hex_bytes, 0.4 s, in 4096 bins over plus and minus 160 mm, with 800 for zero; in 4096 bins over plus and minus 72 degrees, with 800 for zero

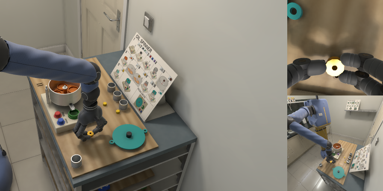R -127 1105 963, -1 100 0, -81 -1 -59, 19, tips 0 -25 159, 15 17 160, -15 16 160. Base. Camera 1141, 7 65 75, 99 -11 0

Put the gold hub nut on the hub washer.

57C7F14538097FE534F95800800800800800800800800800800800800
